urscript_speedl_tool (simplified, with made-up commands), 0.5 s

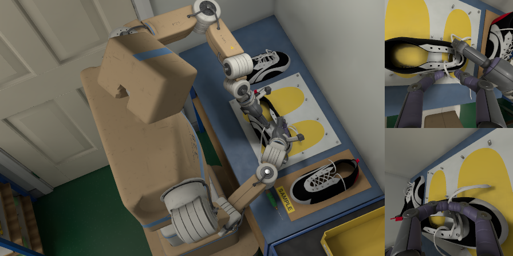R 147 1595 716, 26 62 74, 26 69 -68, 0, tips 0 -7 130, 0 5 131. L 66 1546 714, 37 91 -16, 47 -33 -82, 20, tips 0 19 146, 0 -18 146. Base. Camera 1660, -11 90 41, 99 12 0

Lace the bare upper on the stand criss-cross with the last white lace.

right: speedl(in_tool([0.001, 0.012, -0.005, -0.17, -0.01, 0.27]), a=5)
right: rq_move(255)
right: set_thumb([0.000, 0.000, 0.000])
right: set_index([0.000, 0.000, 0.000])
left: speedl(in_tool([0.000, 0.000, 0.000, 0.00, 0.00, 0.00]), a=5)
left: rq_move(214)
left: set_thumb([0.000, 0.000, 0.000])
left: set_index([0.000, 0.000, 0.000])
set_base([0.000, 0.000, 0.000])
